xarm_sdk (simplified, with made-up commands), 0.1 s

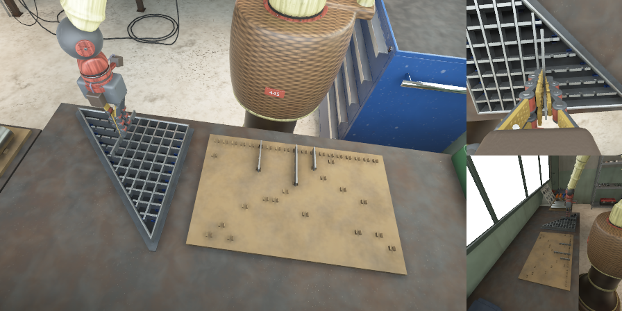R 437 -394 90, 0 1 -100, 6 -100 -1, 3. Camera 856 15 714, -55 -11 -83, -26 97 4
arm.set_servo_cartesian([437.2, -394.0, 89.8, -179.3, -0.1, 3.6])
arm.set_gripper_position(20)

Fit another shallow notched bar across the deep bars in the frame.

arm.set_servo_cartesian([437.4, -410.6, 84.9, -179.7, 0.3, 5.0])
arm.set_gripper_position(0)
